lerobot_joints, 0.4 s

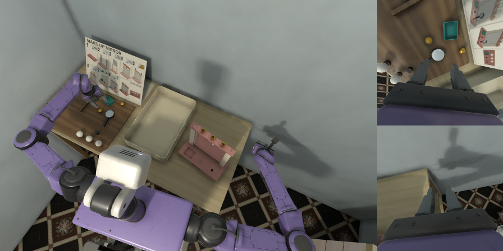R joints 83 89 81 114 -121 -51 -110, 553 -440 926, 70 -12 -71, -17 -98 -1, 30. L joints 63 76 116 85 57 99 25, 520 484 919, 10 -9 -99, 73 -67 13, 53. Torso joints 752. Base. Camera 45 -143 1935, 44 10 -89, 30 -95 4
{"right_j1.pos": 83.2, "right_j2.pos": 88.6, "right_j3.pos": 81.2, "right_j4.pos": 114.5, "right_j5.pos": -120.8, "right_j6.pos": -50.8, "right_j7.pos": -109.6, "right_grip.pos": 31, "left_j1.pos": 63.1, "left_j2.pos": 75.5, "left_j3.pos": 115.8, "left_j4.pos": 85.1, "left_j5.pos": 57.2, "left_j6.pos": 99.4, "left_j7.pos": 24.5, "left_grip.pos": 57, "t1.pos": 751.6, "forward.pos": 0.0, "left.pos": 0.0, "turn_left.pos": 0.0}

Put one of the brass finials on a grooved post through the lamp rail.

{"right_j1.pos": 83.2, "right_j2.pos": 88.6, "right_j3.pos": 81.1, "right_j4.pos": 114.5, "right_j5.pos": -120.9, "right_j6.pos": -50.7, "right_j7.pos": -109.6, "right_grip.pos": 31, "left_j1.pos": 61.9, "left_j2.pos": 69.1, "left_j3.pos": 112.2, "left_j4.pos": 71.4, "left_j5.pos": 51.7, "left_j6.pos": 99.4, "left_j7.pos": 31.8, "left_grip.pos": 57, "t1.pos": 751.8, "forward.pos": 0.0, "left.pos": 0.0, "turn_left.pos": 0.0}
